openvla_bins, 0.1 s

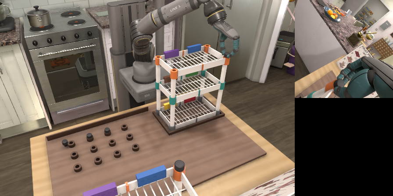R 286 -160 855, 4 83 56, 62 42 -66, 12, tips 12 27 104, 20 52 105, 5 51 106. Base. Camera 663, -3 -82 -57

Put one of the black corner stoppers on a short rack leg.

128 128 128 128 128 128 1 126 119 131 129 132 130 128 133 130 128 128 128
